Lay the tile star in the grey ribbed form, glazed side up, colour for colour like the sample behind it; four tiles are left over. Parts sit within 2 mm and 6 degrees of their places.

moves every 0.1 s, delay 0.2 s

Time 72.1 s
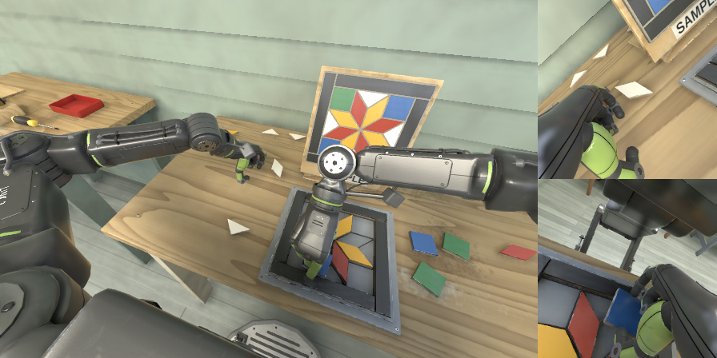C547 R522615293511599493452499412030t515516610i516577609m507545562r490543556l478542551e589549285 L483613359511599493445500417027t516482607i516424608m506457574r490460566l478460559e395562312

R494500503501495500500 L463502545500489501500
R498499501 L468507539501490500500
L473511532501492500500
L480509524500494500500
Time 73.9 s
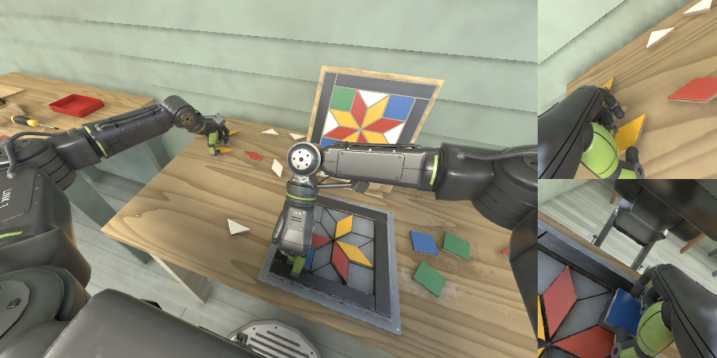C547 R515616296512599496466500406030t515516610i516577609m507545562r490543556l478542551e579551290 L455618393512599496471500404027t516482607i516424608m506457574r490460566l478460559e396564312

R501499499 L497503501
R502500499 L494507502e500499500
R502502499 L496510501500501500500
R501504498 L499510500
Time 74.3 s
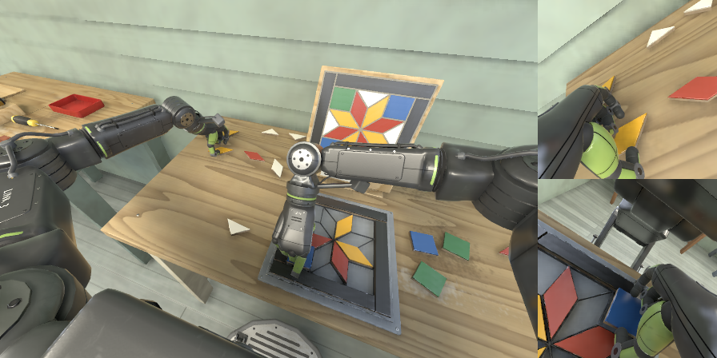C547 R515616296512599496466500406030t515516610i516577609m507545562r490543556l478542551e579551290 L454619394512599496471500404027t516482607i516424608m506457574r490460566l478460559e396564312

R500504498t502514496 L501509499
R500503499 L501505499
hold
L500502498
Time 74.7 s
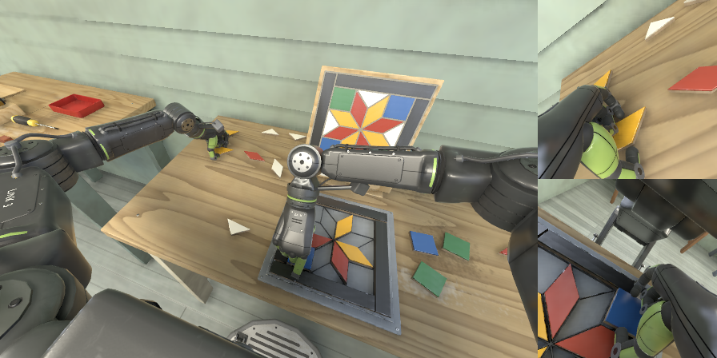C547 R516618296512599496466500406029t516517609i516577609m507545562r490543556l478542551e580552290 L453623394512599496470500405026t516482607i516424607m506457574r490460566l478460559e396565312

hold
hold
hold
R501500499499499500500 Lt500499500
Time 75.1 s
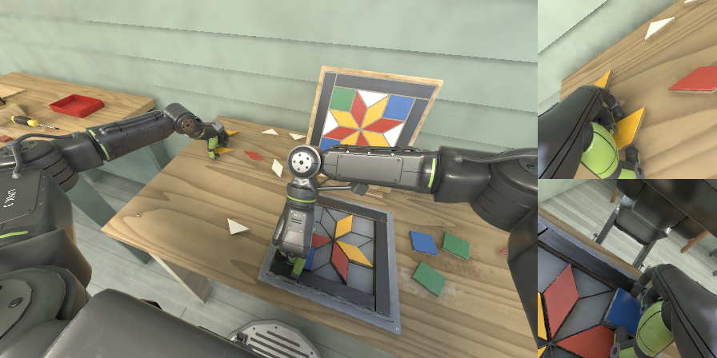C547 R515618296512599496466501406029t516517608i516577609m507545562r490543556l478542551e579552290 L453623395512599496470500405026t516482606i516424607m506457574r490460566l478460559e396565313

R501498499
R501498499500499500500 Li500501500
hold
R501500499
R501502499 Lt501500501i500500501
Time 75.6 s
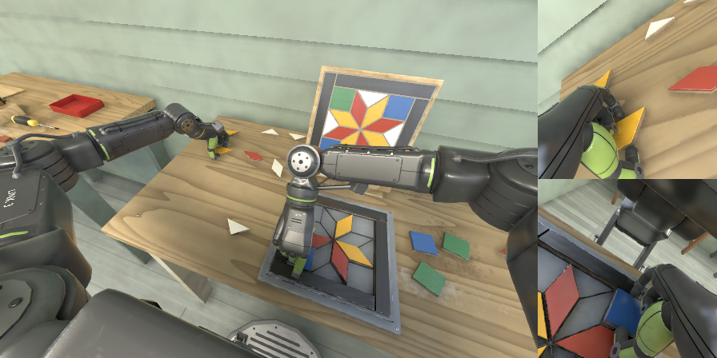C547 R516618296512599496468500405029t517517609i516577609m507545562r490543556l478542551e579552290 L453623395512599496470500405026t516481606i516424607m506457574r490460566l478460559e396565313

hold
hold
R500500499
R500498499 Lt500501501
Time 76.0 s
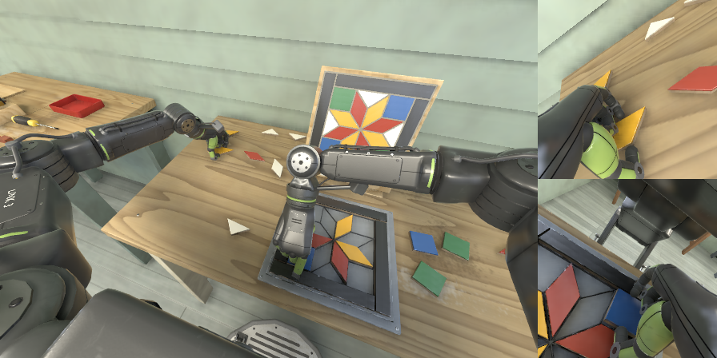C547 R516618296512599497468500405029t517517609i516577609m507545562r490543556l478542551e579552290 L453623395512599497470500405025t516481606i516425608m506457574r490460566l478460559e396565313

Lt500501500
hold
R500501499e497497501
R500502499e497498501
Li499499501
Rt499513498
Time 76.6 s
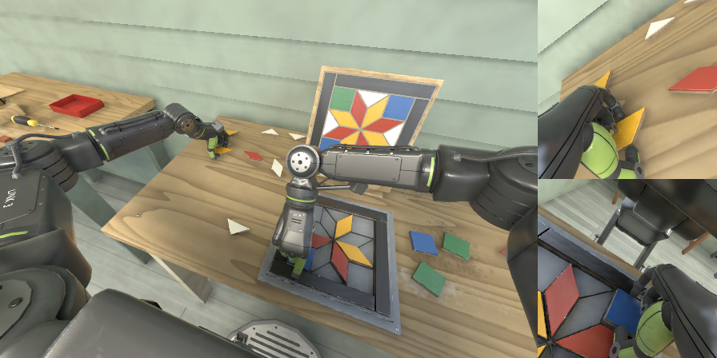C547 R515618296512599496468500405029t517517609i516577609m507545562r490543556l478542551e579552290 L453623395512599497470500405025t516482606i516425608m506457574r490460566l478460559e396565312

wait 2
R501499499t499507499i501493498 L499499498
R501497499t500500499i500499500 L499496498t501496500i500505500
R501497499t500499501i500501501 L499496499
Li501506499
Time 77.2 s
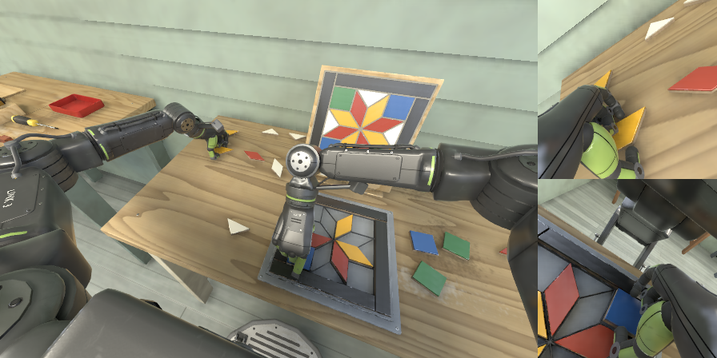C547 R515618296512599497468501405029t517517609i516577609m507545562r490543556l478542551e579551290 L453622394512599496470500405026t516482606i516425608m506457574r490460566l478460559e396565312

Rt500500501 Lt500498500i501505500
Rt500499500i500501500m500499504r500499502l500499501 Lt499502500i500501500
Rt499498500m500499506r500498506l501498505 Lt499500499i500502499m500500499r500500499
Ri500502500r500499504l500499503 Lt500496499i500504498m500500497r500500497l501500498
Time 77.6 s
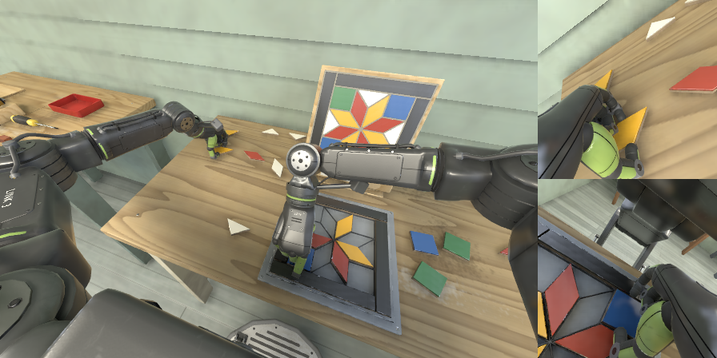C547 R516617296512599496468500405031t517516610i516578610m507545562r490543556l478542551e579551290 L453622394512599496470500405020t517478607i517431608m506457574r490460566l478460559e396564312

Rm500500506r500497504l501498505 Lt501494499i501505498
R500498499t499499500m500500506r500498504l500499504 L500497499m500500497r500500497l501500497
R500493499 L500495498t501494498i501507498m500500497r500500497
R503487499t500504497i500496497m500500503r500501504l500500503 L501491498m500500497l500500498
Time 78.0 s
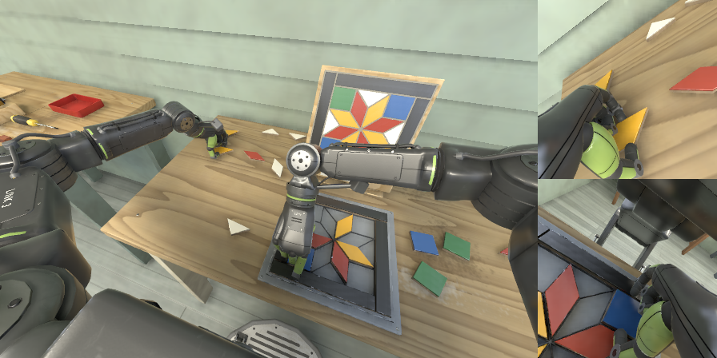C547 R516617296512599496468500405033t516514610i516580610m507544570r490540561l479540556e579551290 L453622394512599496470500405019t517478606i517431607m506456572r490460563l479460557e396564312

R513489499500506500500 L501487499t500494498m500500497r500500497l500500498
R525494499500513500500 L502485497m500500497l500500498
R539496500500520501500t500502499i500498499l501500500e542495478 L509487489500503500500
R550495501500526501500i500499500e550494469 L518489480500506500500m500500497r500499497l500499498
